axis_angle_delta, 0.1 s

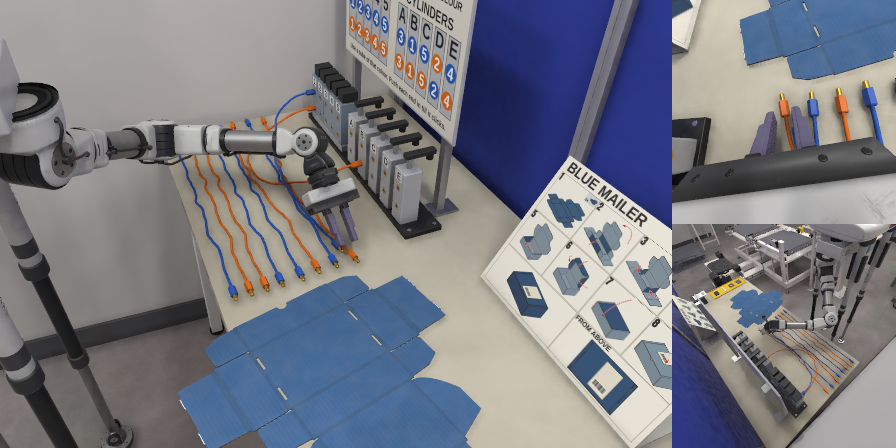R 784 -85 36, 13 -69 -71, -98 -19 0, 22. Base. Camera 447 -968 847, 26 73 -63, 94 -33 0

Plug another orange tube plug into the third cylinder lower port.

position: 0.4 -1.4 -1.0; rotation: 0.88 -0.26 0.40 0.2
base: 0.0 0.0 0.0
